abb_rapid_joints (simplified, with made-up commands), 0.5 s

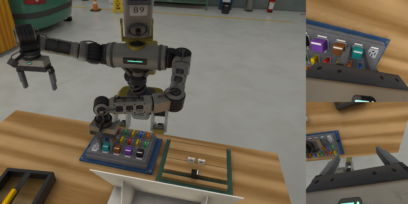R joints 128 62 -99 96 -69 111 -143, 400 -330 315, 0 0 -100, 0 -100 0, 110. L joints 79 0 -86 75 78 -91 68, 438 -72 58, 1 0 -100, -11 -99 0, 41. Torso joints 425. Base. Camera 1177 208 790, -83 -9 -55, -12 99 1
T_ROB_R: MoveAbsJ [127.7,61.8,-99.5,96.4,-69.0,111.5,-142.8], v10, fine, tool0;
T_ROB_R: g_MoveTo 110.0;
T_ROB_L: MoveAbsJ [79.3,-0.1,-85.5,75.4,78.1,-91.4,68.4], v10, fine, tool0;
T_ROB_L: g_MoveTo 40.9;
Set_torso [425.1];
Set_base [0.0,0.0,0.0];

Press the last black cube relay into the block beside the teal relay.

T_ROB_R: MoveAbsJ [127.7,61.8,-99.5,96.5,-69.1,111.4,-142.8], v10, fine, tool0;
T_ROB_L: MoveAbsJ [81.8,-0.2,-83.3,75.8,80.0,-94.6,69.1], v60, fine, tool0;
